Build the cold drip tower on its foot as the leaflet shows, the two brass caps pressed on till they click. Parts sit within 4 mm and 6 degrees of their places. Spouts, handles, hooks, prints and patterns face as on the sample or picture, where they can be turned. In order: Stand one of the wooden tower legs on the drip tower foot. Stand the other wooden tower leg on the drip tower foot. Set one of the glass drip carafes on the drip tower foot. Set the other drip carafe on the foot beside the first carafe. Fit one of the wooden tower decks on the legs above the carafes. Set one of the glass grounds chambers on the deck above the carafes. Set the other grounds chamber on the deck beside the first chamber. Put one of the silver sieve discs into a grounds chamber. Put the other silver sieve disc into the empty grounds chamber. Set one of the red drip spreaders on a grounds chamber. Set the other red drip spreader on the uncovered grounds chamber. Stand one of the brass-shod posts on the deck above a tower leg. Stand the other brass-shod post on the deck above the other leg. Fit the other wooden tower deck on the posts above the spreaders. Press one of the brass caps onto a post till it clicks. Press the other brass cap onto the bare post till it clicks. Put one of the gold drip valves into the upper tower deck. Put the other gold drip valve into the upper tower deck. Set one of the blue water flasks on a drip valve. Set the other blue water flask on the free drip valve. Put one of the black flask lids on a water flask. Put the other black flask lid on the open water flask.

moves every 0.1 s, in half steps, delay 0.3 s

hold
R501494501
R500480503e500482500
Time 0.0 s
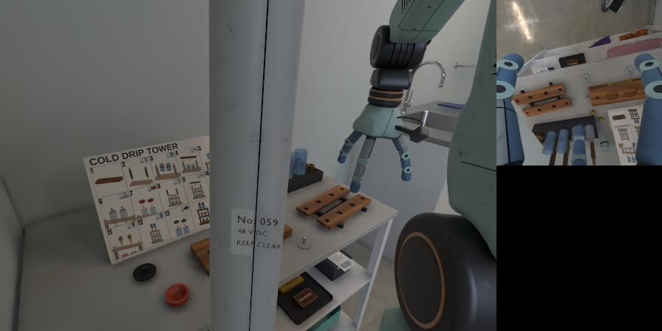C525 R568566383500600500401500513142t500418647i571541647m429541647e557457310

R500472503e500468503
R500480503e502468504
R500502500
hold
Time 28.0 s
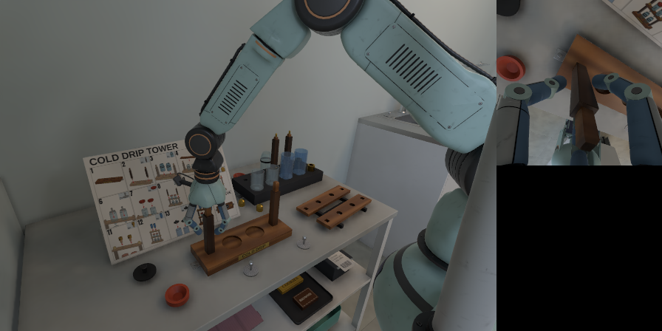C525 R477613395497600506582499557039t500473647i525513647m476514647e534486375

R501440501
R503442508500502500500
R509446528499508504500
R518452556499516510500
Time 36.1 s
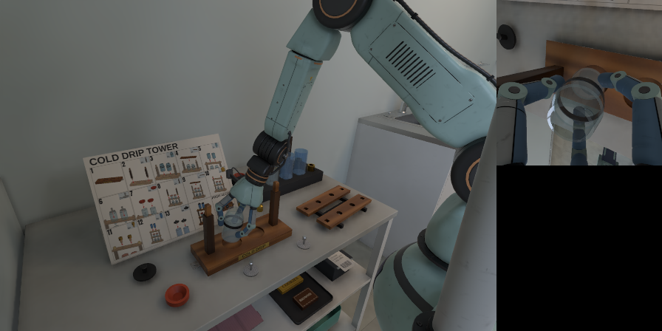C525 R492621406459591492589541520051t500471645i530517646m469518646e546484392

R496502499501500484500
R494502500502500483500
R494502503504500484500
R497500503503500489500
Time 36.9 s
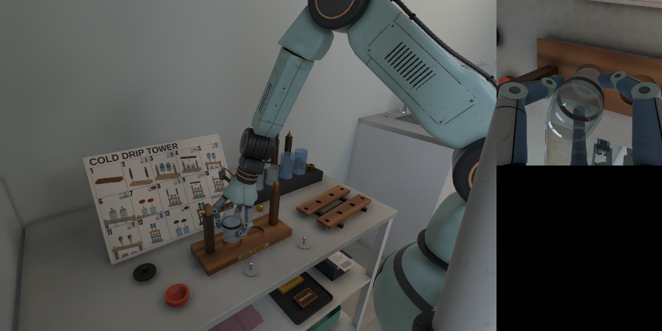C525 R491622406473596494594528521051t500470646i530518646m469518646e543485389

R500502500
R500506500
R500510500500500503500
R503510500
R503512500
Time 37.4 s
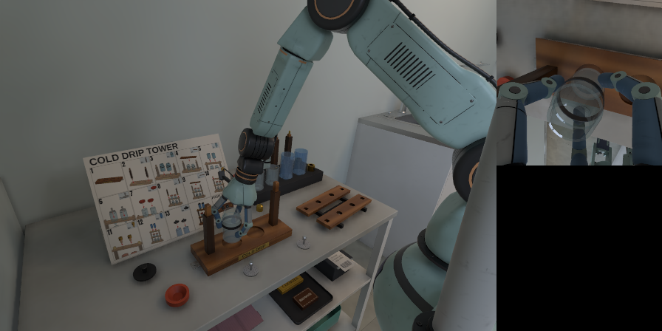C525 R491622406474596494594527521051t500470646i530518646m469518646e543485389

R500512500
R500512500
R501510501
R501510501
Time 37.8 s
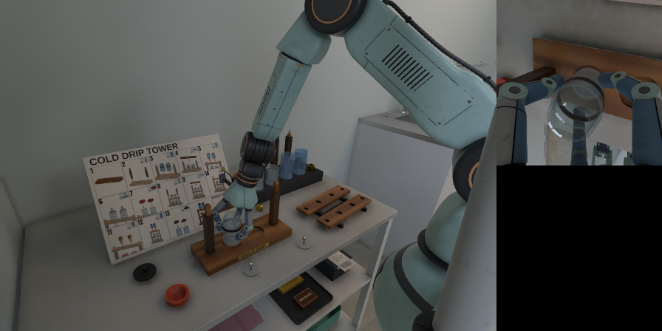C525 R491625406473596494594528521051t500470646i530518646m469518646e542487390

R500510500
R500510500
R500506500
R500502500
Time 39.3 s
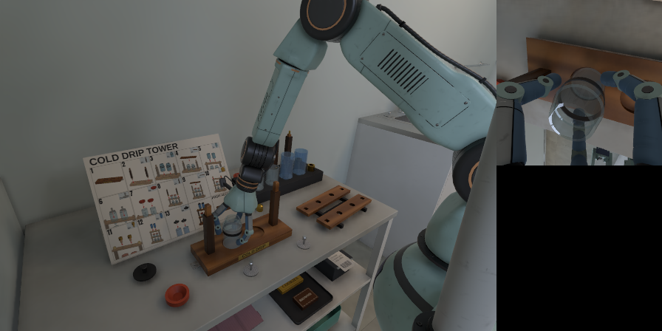C525 R491628407473596494594528521063t500463646i535520646m464520646e540489391

R500492500
R500480500
R500464500
R500452500
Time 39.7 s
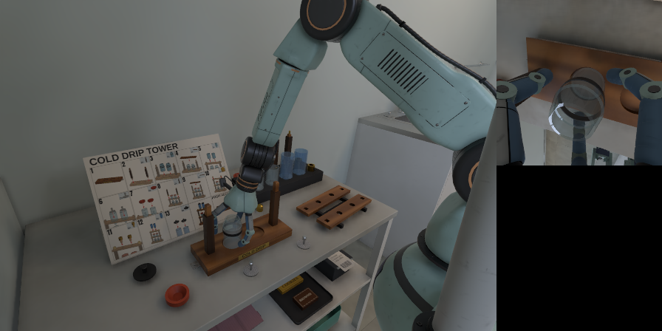C525 R491628407473596494594528521077t500454647i540523647m459524647e540489391

R501442499
R500440500
R503438503
R511432508501500499500
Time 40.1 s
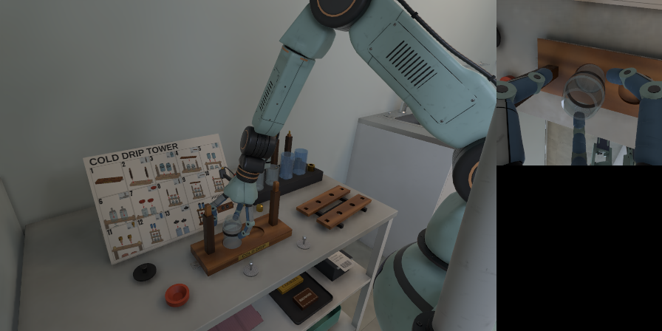C525 R491619407473596494594528521078t500454647i540523647m459524647e543484389

R529430516503502497500
R549428527
R564436537503502497500
R574448544504504496500
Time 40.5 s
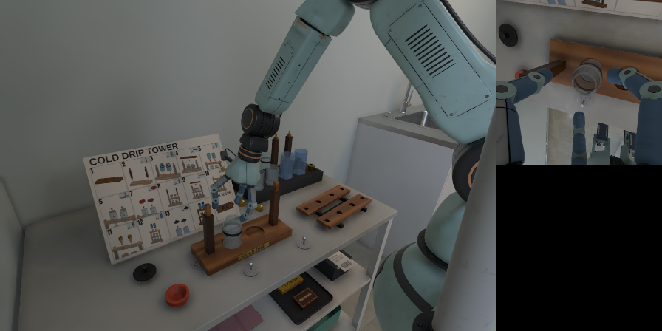C525 R494603408473596495594527520078t500454647i540523647m459524647e554472383

R582460548503504494500
R587472551503502494500
R585484551504502496500
R579496545504504496500
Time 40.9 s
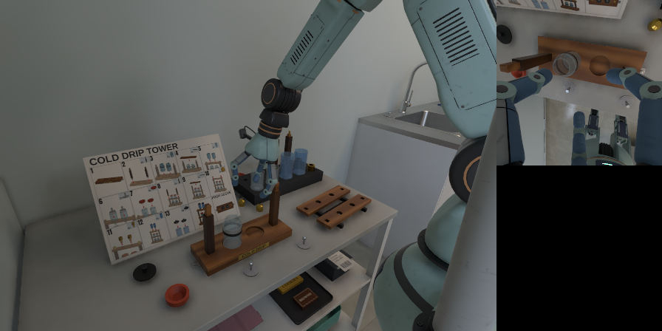C525 R508592416475597498595525519078t500454647i540523647m459524647e564466381

R560506536
R540514525503502497500
R520512514
R509506505
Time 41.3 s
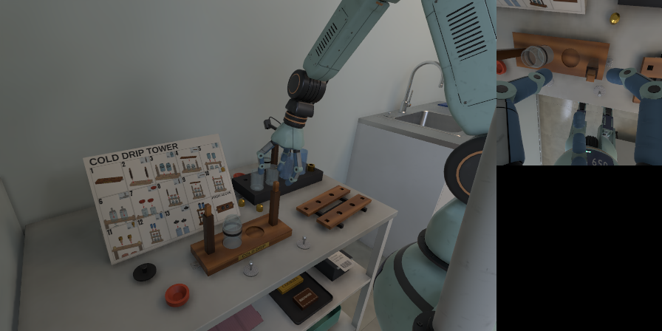C525 R525589426477597501596523518078t500454647i540523647m459524647e574462381

R503502500501500499500
hold
hold
hold
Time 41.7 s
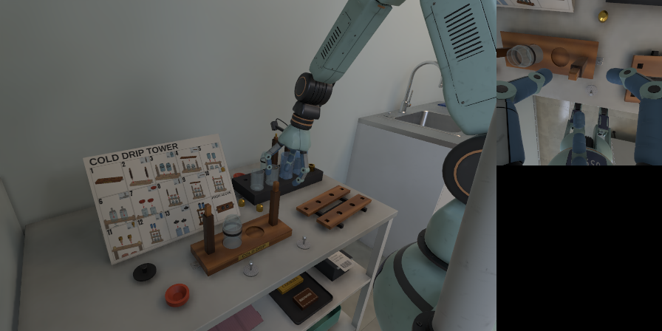C525 R529591429478598502596521517078t500454647i540523647m459524647e575463383

B500497500
B500494500
R501500501 B500490500
B500487500
B500484500
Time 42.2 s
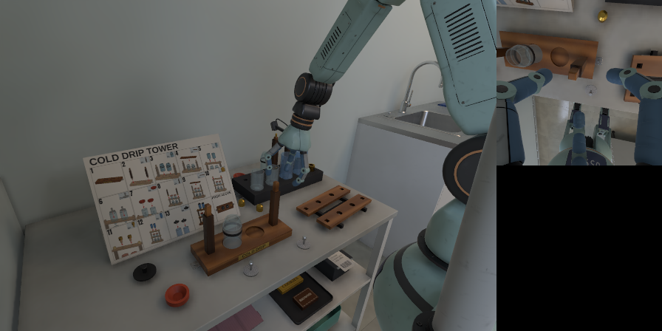C525 R530591429478598502596521517078t500454647i540523647m459524647e575463383

B499482500
B499479500
B500476500
B500473500
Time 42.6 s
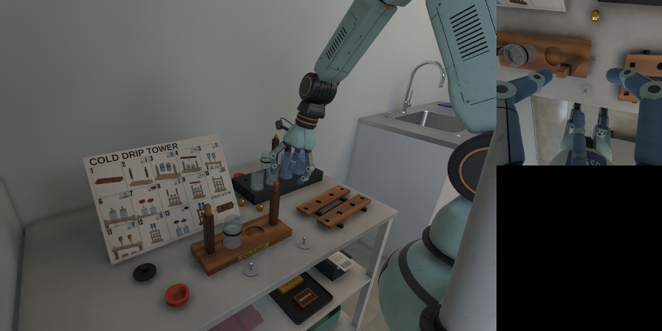C525 R534591432478598502596521517078t500454647i540523647m459524647e580463386

B500471501
B500470501
B500467500
B499465500
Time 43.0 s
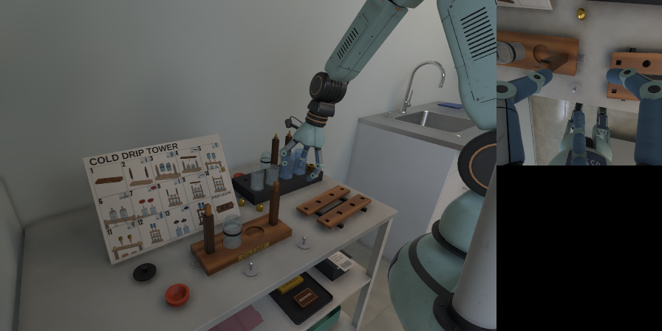C525 R543591438478598502596521517078t500454647i540523647m459524647e588463392

B499464500
B499463500
B500462500
B500461501
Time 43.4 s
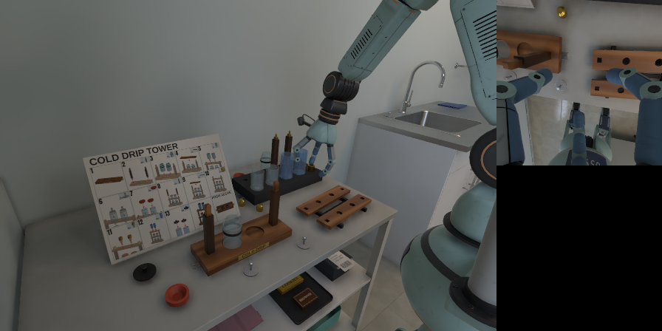C525 R554591446478598502596521517078t500454647i540523647m459524647e600463399

B500461501
B499461500
B499460500
B500461500
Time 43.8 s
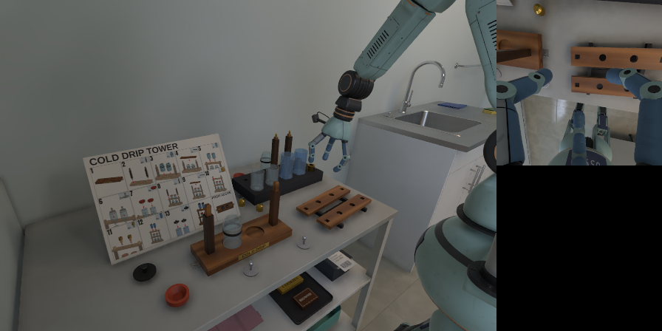C525 R568591455478598502596521517078t500454647i540523647m459524647e614463409

B500462501
B500463501
B499464500
B499465500
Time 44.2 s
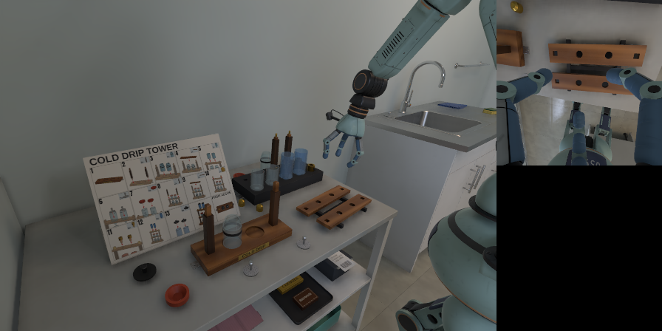C525 R582591464478598502596521518078t500454647i540523647m459524647e628463418

B499467500
B500469500
B500472500
B500473501
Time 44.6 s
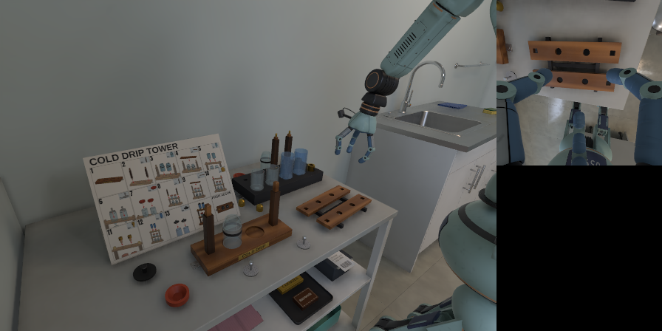C525 R595591473478598502596521518078t500454647i540523647m459524647e641463427

B500475501
B500478500
B500481500
B499485500
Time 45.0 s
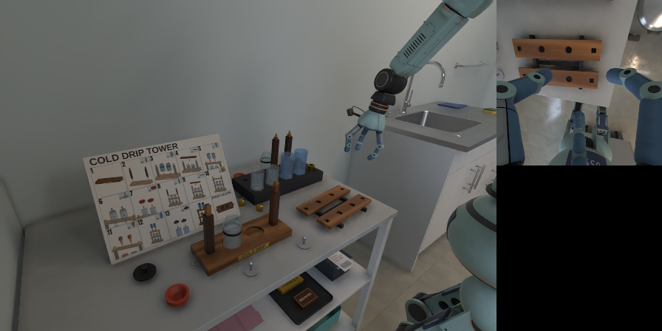C525 R606591480478598502596521518078t500454647i540523647m459524647e652463434

B499488500
B500490500
B500493500
hold
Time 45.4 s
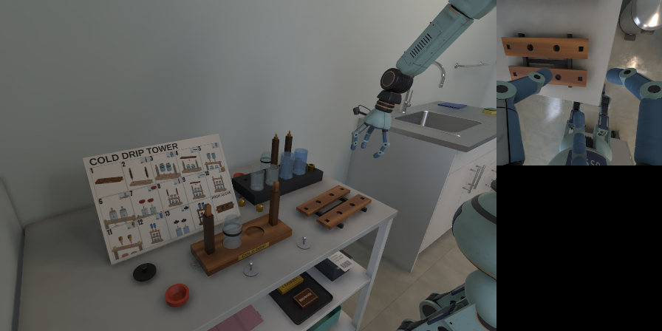C525 R613591485478598502596521518078t500454647i540523647m459524647e658463439

B500498502
B500497507
B500493515
B501489523
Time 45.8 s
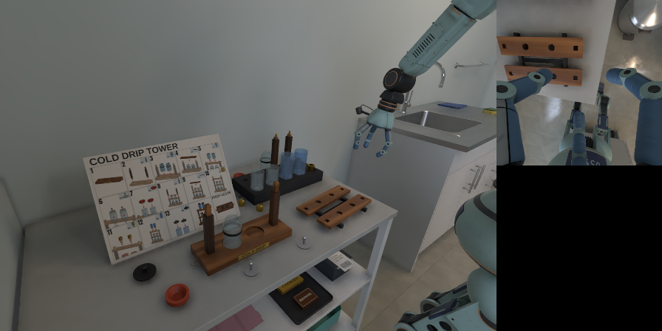C525 R615591487478598502596521518078t500454647i540523647m459524647e661463440

B501485530
B500483537
B500480544
B501477550
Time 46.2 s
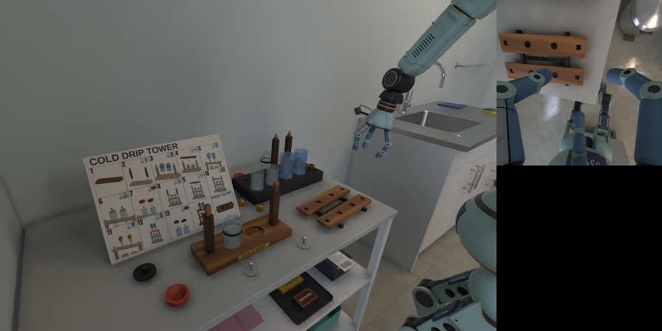C525 R614591485478598501595521522078t500454647i540523647m459524647e662463441

B502473556
B502470562
B502468567
B502467571
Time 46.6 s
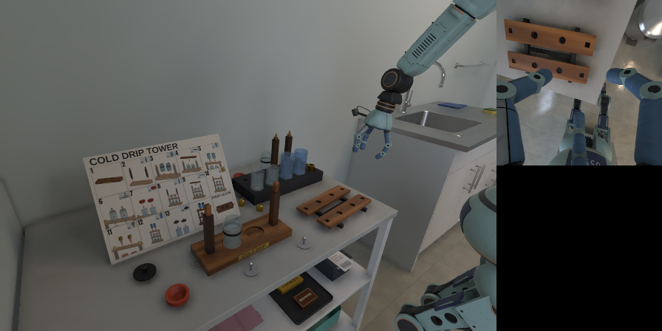C525 R611591480478598499592521534078t500454647i540523647m459524647e664463443

B502466574
B503464578
B503463580
B503461582
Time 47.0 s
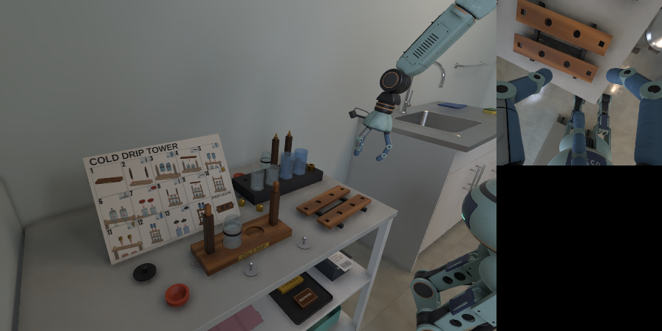C525 R609591473479598494583521551078t500454647i540523647m459524647e668463447

B503461584
B503462582
B503461584
B503461582
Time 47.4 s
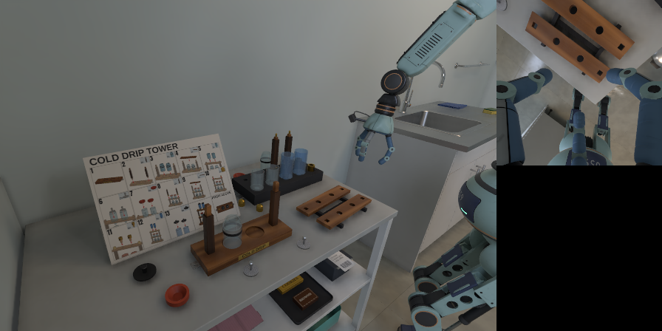C525 R607591463481598489568521570078t500454647i540523647m459524647e671463452

B503462580
B503464578
B502466573
B502467571
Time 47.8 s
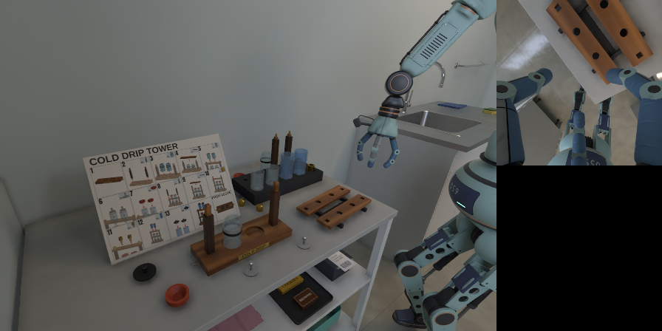C525 R608591452485598485546521586078t500454647i540523647m459524647e672463460

B502469567
B502471562
B501474555
B501477549
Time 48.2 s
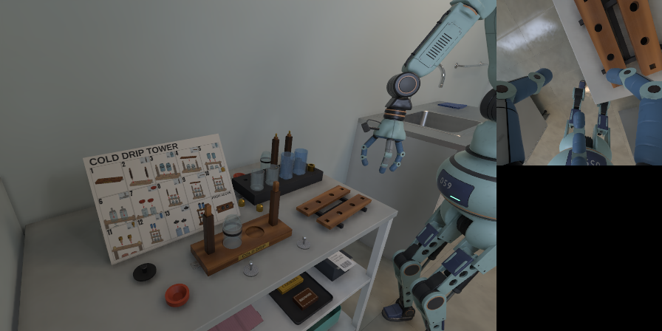C525 R610591445488598482529521594078t500454647i540523647m459524647e672463464

B501480544
B500483537
B500486530
B500489523
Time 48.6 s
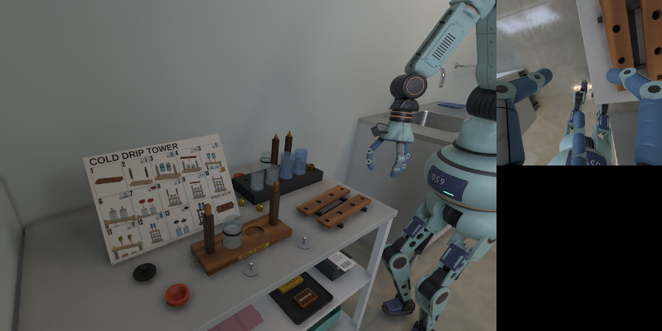C525 R614591439491598480512521597078t500454647i540523647m459524647e671463469

B500493515
B500497507
hold
hold
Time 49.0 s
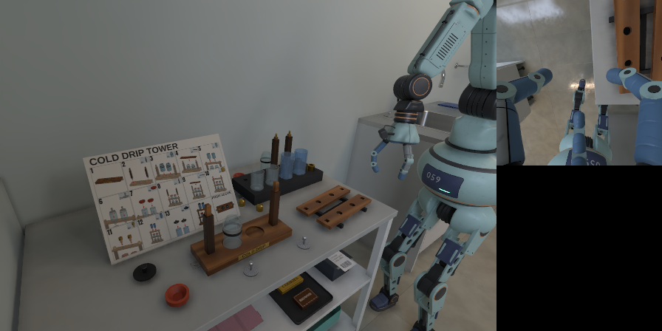C525 R616591436493598479503521598078t500454647i540523647m459524647e670463471

hold
hold
R490496510t500501500i499499500m501499500
R478490523501500501500
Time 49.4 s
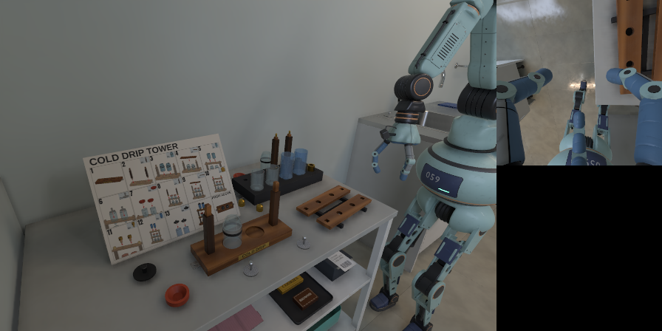C525 R616591435494598479501521598078t500454647i540523647m459524647e670463471

R460484542503502503500
R443482559503504503500
R435486573504504501500
R428488581506502503500
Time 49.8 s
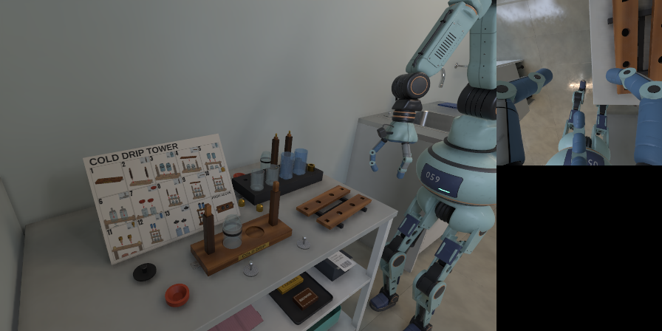C525 R614590437493598479501521598076t500454647i540523647m459523647e670463472

R428490584506502506500
R431492586504504504500
R434494586506504503500
R433494588507504504500
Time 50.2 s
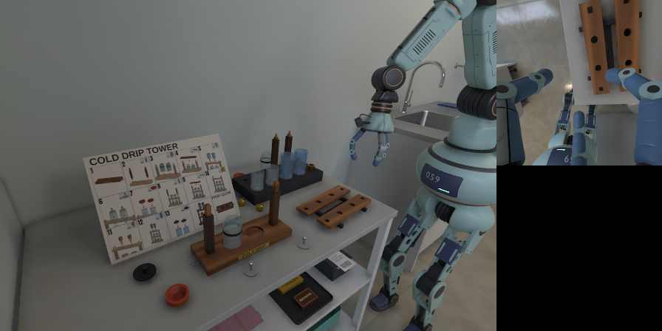C525 R600587453491598482503518598076t500454647i540523647m460523647e666464477

R434494589506504506500
R437494589504504504500
R437494589504504504500
R437494589507504504500
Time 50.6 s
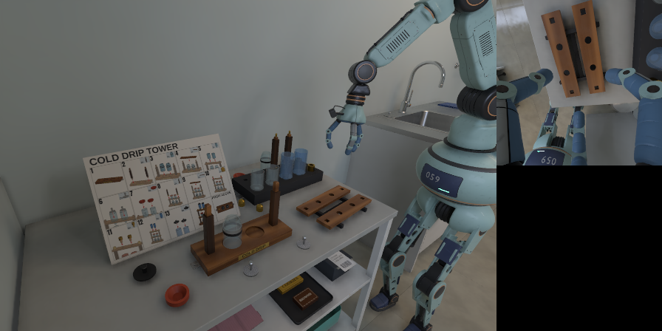C525 R585585472488598486505515599076t500454647i540523647m460523647e659467484

R437496589507504504500
R435496588506504506500
R435496588504504504500
R437498589504504504500
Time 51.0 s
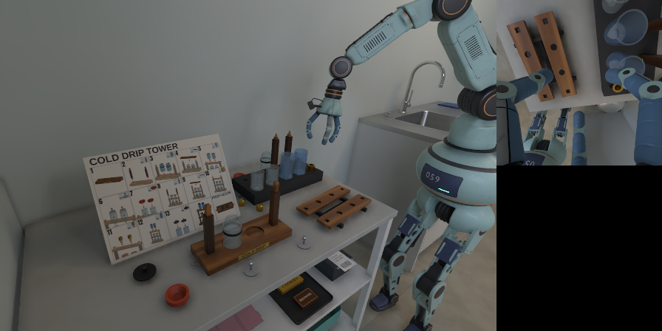C525 R571584492486598490508512599076t500454647i540523647m460523647e651473491

R435500590506504506500
R433502591506504506500
R431506586506504503500
R431512583506504503500
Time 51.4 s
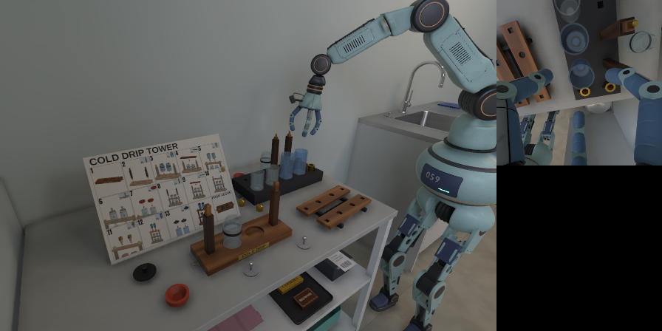C525 R557583511483598493511509599076t500454647i540523647m460523647e643481499

R432526574506504506500
R438540559506504506500
R446562539506502506500
R455580526506502506500
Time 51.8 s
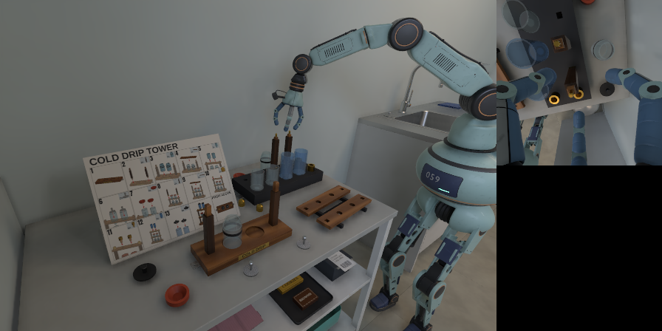C525 R542584530481598497513505599076t500454647i540523647m460523647e633497509

R464590515506504506500
R473586508
R483568503502502504500
R490542502502502504500
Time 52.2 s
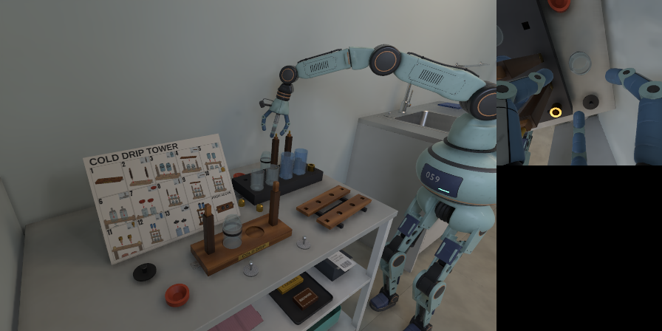C525 R530597540478598501515502599076t500454647i540523647m460523647e625518514

R496520499
R499508499
hold
hold
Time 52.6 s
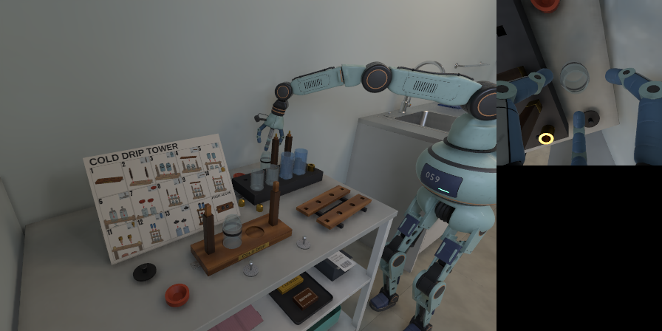C525 R526611542476597503517501598076t500454647i540523647m460523647e622531515

R500510500
R501524499
R501540499501500499500
R500552500t500505500i496498500m505498500
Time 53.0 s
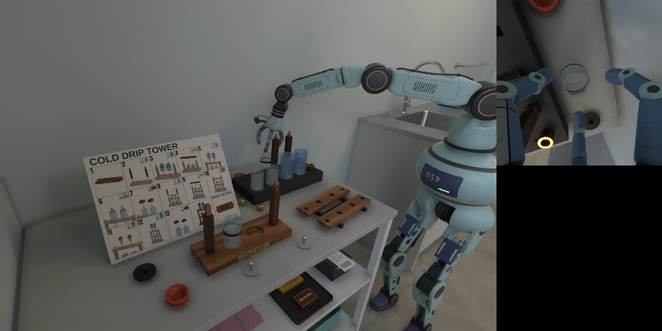C525 R526613542476597504517501598076t500454647i540523647m460523647e622532515

R499552499
R500546500t500505500i496498500
R500534500t500505500i496498500m504497500
R500524500t500505500i496498500m504497500
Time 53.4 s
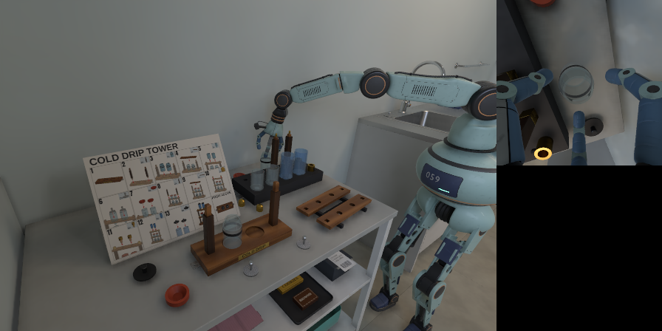C525 R526620541476597504517500598074t500455647i539522647m460523647e622537515

R500514500t500505500i496498500m504497500
R500504500t500505500i496497500m505498500
Rt500505500i496497500m505498500
Rt500505500i496497500m505498500
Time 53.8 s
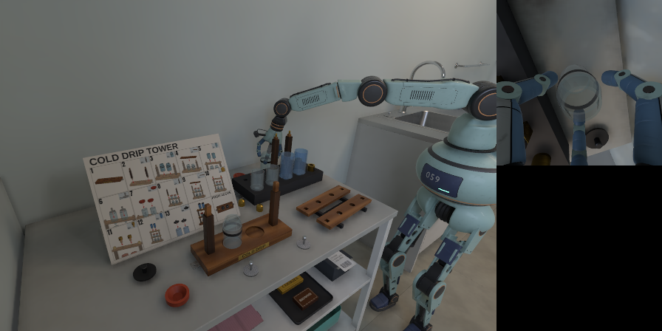C525 R526628541476597504517500598062t500462647i534520647m466520647e621544515

Rt500500499i499499500m500499500
Rt500505498i493497498m506495498
Rt500511496i487493495m513492495
Rt500515495i482490493m518490493
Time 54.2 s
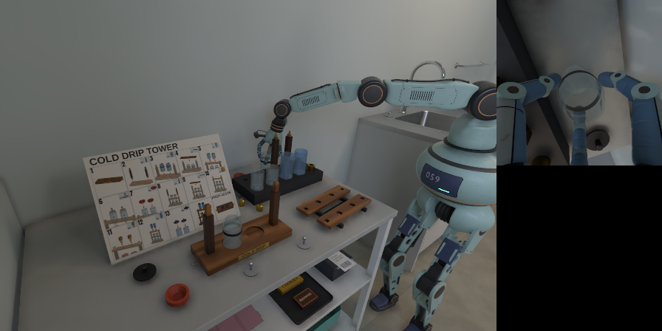C525 R526629541476597504517500598053t500466647i531517647m470518647e621544515

R500496500t500514496i484491494
R500484500m517490494
R500466500
R500440500
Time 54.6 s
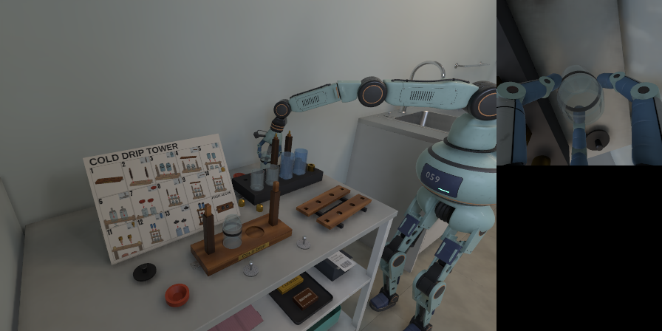C525 R526629541476597504517500598051t500467646i529517646m470517646e621544515

R501416499500498500500
R504398496500496500500
R507390493500496500500
R510390487501496499500
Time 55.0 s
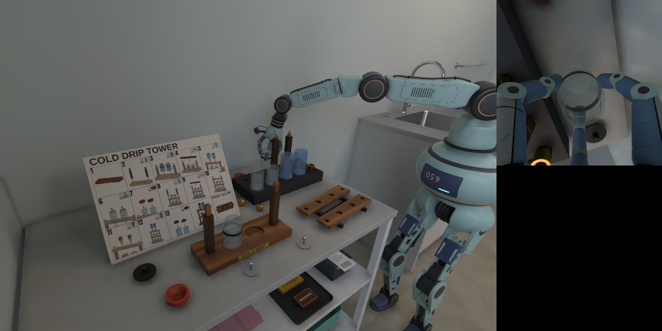C525 R526622541476597504517500598050t500468646i529517646m471518646e621538515

R512390481501494499500
R518394473499494499500
R525398466499494499500
R533406454
